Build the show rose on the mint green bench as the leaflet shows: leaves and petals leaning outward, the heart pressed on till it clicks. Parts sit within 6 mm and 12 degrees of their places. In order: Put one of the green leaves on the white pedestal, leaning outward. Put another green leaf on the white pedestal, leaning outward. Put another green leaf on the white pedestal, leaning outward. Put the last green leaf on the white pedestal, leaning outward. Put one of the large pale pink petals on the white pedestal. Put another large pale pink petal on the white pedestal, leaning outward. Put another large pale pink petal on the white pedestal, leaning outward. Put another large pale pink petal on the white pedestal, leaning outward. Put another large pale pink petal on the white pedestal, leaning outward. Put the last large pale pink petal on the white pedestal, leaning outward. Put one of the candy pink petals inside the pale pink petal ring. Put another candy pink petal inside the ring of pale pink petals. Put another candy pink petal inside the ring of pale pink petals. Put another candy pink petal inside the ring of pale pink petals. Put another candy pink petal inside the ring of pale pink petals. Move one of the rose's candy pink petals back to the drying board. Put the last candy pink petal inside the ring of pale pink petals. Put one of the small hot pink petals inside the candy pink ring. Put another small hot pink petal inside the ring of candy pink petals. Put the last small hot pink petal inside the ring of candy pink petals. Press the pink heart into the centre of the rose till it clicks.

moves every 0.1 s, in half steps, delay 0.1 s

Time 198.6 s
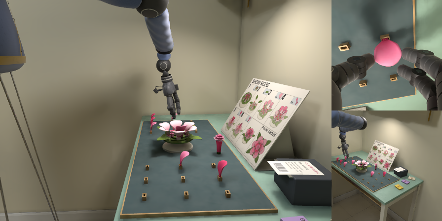C514 R513580550521598504522492597038t500470677i515532678m485528677e488457446

Rt500506499m500498500
Ri500490498
hold
hold
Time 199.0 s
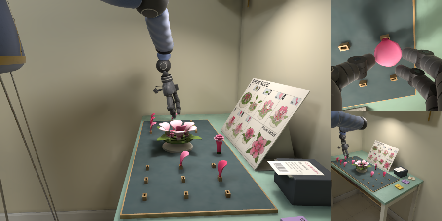C514 R513580550521598504522492597036t500471676i515533678m485525677e488457446

R492494500502500492500
R488492499501502486500
R490486500501502488500t500508498i500490498m500499500
R496478501499498496500
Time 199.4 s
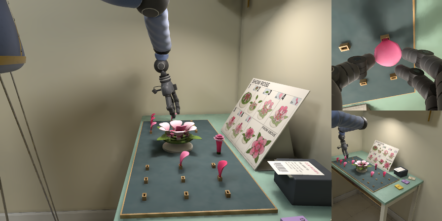C514 R512579549526596504522490597036t500470677i515532678m485524677e489457446

R498462500500488500500e509470494
R498446500500476502500
R498422500499468504500
R499404496499464504500
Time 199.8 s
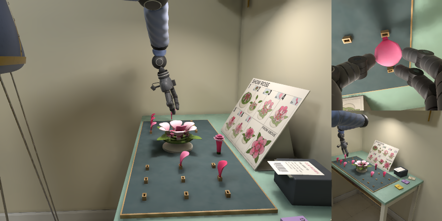C514 R512572549527596507513490599035t500471676i515533678m485524677e491450443

R497398483499462504500
R495406464497462503500e525436442
R492438433497462503500e530448414
R488474403497462503500e531470392
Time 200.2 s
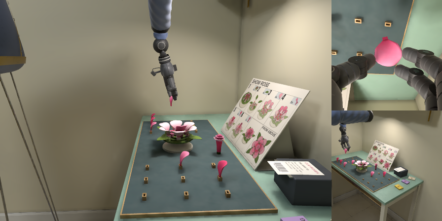C514 R511552546523597513485490598035t500471676i515533678m485524677e496436432

R486498385497462505500e531488376
R488494385499462504500e525486372
R486502385497462503500e518496377
R485498388497464503500e510492384
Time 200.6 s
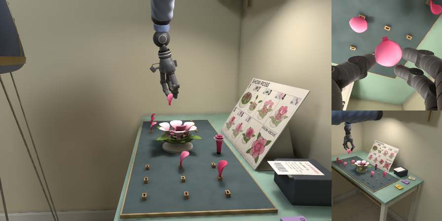C514 R509549523517597518458491590035t500471676i515533678m485524677e502430407

R485500388497462505500e505488382
R485500388495462503500
R487500387495462503500
R487498387497462503500
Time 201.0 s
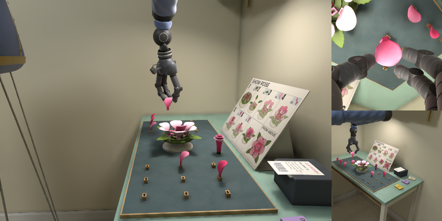C514 R505549499511597519435492576035t500471676i515533678m485524677e504427382

R485500386497462503500e484488390
R485500388495464503500e481486398
R487498397496464501500e479488408
R489498410496462501500e479492418
